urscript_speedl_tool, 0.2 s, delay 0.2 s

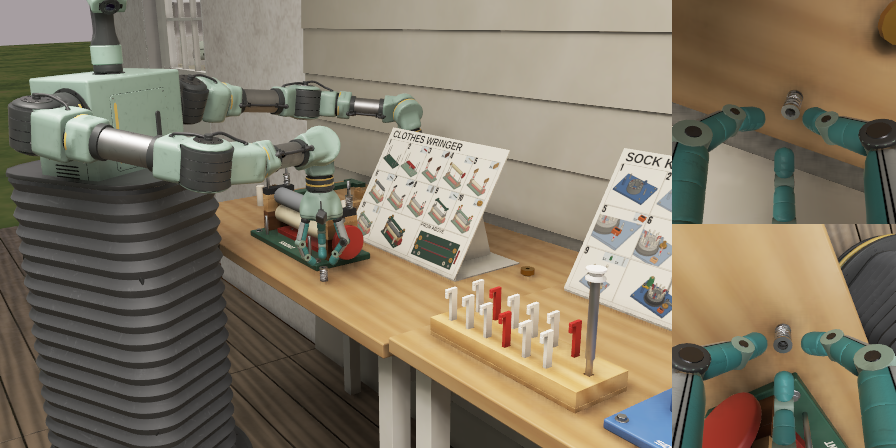R -45 512 1495, 0 100 0, -88 0 47, 33, tips 0 -24 146, 21 12 146, -22 13 146. L 238 505 2006, 23 97 -5, -95 24 21, 36, tips 0 26 146, 23 -13 146, -22 -12 146. Base. Camera 566, -1 28 96, 100 3 0

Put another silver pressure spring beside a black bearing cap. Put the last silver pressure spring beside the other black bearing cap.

speedl(in_tool([-0.002, -0.003, 0.056, 0.00, 0.00, 0.00]), a=5) # right
rq_move(196) # right
set_thumb([0.000, 0.000, 0.000]) # right
set_index([0.000, 0.000, 0.000]) # right
set_middle([0.000, 0.000, 0.000]) # right
speedl(in_tool([-0.005, 0.017, 0.067, 0.00, 0.00, 0.00]), a=5) # left
rq_move(191) # left
set_thumb([0.000, 0.000, 0.000]) # left
set_index([0.000, 0.000, 0.000]) # left
set_middle([0.000, 0.000, 0.000]) # left
set_base([0.000, 0.000, 0.00])
